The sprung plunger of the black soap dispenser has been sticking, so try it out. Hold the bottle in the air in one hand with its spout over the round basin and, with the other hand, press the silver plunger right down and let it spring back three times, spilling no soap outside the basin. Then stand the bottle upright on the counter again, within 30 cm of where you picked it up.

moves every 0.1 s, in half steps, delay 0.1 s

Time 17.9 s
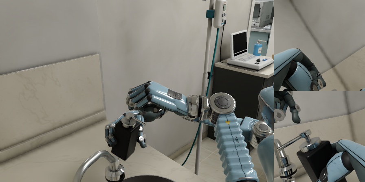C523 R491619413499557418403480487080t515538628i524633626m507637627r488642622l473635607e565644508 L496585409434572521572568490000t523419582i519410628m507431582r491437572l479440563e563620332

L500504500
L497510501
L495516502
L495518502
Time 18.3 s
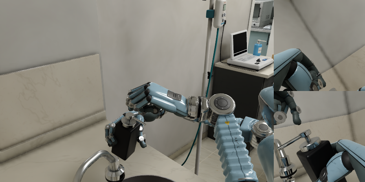C523 R491619413499557418403480487080t516538628i524633626m507637627r488642622l473635607e565644508 L496587409434572521572568490000t523419582i519410628m507431582r491437572l479440563e563621332

L495522502
L495524502
L497526503
L494534504i500501500e500510494
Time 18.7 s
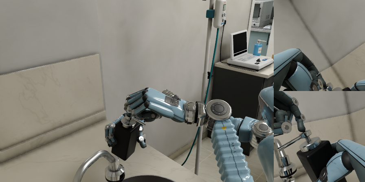C523 R491620413499557418403480487080t516538628i524633626m507637627r488642622l473635607e565644508 L495591410434572521572569491000t523419582i519409627m507431582r491437572l479440563e562624331

L492536506
L494536506i500503500
L494534506
Ri500484501m500492500r501495501 L492528504i500504501
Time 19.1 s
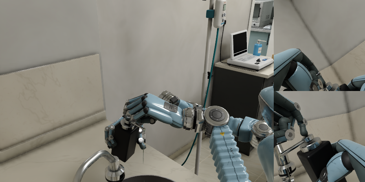C523 R490621413500557418403481487080t514538628i524633626m506637627r488642622l473635607e565645508 L494596411433571521571570491000t523419582i518407627m507431582r491437572l479440563e562625330

L494524504i500505501
hold
Li500506501
Li501507500
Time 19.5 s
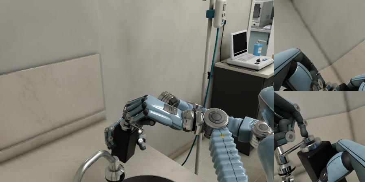C523 R490622413500557418403482487080t514538628i523633626m506637627r488642622l473635607e565645508 L494596411433571521571570491000t523419582i518406628m507431582r491437572l479440563e562626330

Li501508500m499500500
Li502509500
L495512502m499500500
L500498500i502509499m499500500
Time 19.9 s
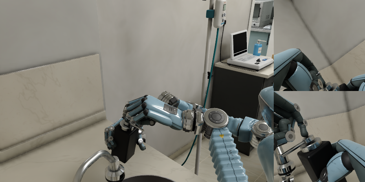C523 R491622413500557418403482487080t514538628i523633626m506637627r488642622l473635607e565645508 L494596410433571521571570491000t523419582i519407628m507431582r491437572l479440563e562625330

L504482499i501509499
L507470498
L507470498
L507474498i500506498
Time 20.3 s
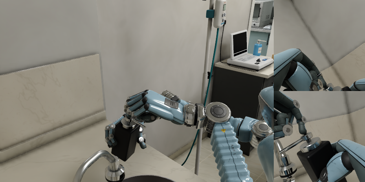C523 R491619413499556417403479487080t515538628i524633626m507637627r488643622l473635607e565644508 L495590410434572521572569491000t523419582i520413628m506431582r491437572l479440563e562622331

L504484499i500505498
L501496503i500501499
L497510503i501498500
L495522502m499500500
